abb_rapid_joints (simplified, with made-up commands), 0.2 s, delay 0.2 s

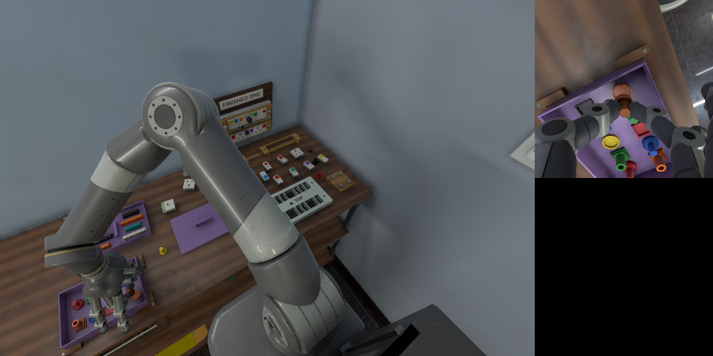R joints -2 50 52 112 -67 54 -78, 414 351 67, -3 2 -100, -84 53 4, 7, tips 0 -16 175, 30 98 176, 0 15 178, -30 98 175. Torso joints 817. Base. Camera 5 114 842, 54 -36 -76, -55 -83 0
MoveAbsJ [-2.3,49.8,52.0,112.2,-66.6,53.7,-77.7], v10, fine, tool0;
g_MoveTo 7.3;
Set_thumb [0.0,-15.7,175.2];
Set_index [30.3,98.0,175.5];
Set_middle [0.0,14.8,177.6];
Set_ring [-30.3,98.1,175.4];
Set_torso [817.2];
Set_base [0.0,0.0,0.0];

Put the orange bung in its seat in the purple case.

MoveAbsJ [-1.6,51.6,51.5,111.8,-66.6,52.3,-78.4], v80, fine, tool0;
g_MoveTo 0.0;
Set_thumb [0.0,-7.9,172.1];
Set_index [30.3,97.9,175.6];
Set_middle [0.0,-0.1,171.7];
Set_ring [-30.3,98.0,175.5];
Set_base [0.1,0.0,0.0];
